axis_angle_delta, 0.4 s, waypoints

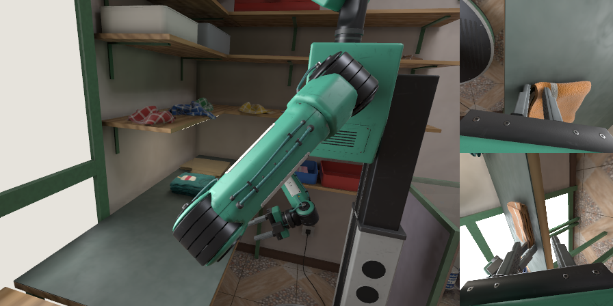R 271 17 838, 87 18 -46, -46 -2 -89, 53. L 373 102 821, 35 -15 -92, 93 3 35, 22. Base. Camera 125 858 1387, 28 -92 -28, -95 -31 5

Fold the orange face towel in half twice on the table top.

right position: 0.0 0.0 0.1; rotation: 0.48 0.69 -0.55 0.8
left position: 0.6 0.0 0.1; rotation: -0.43 -0.88 0.18 0.2; gripper: 1.0
base: 0.0 0.0 0.0
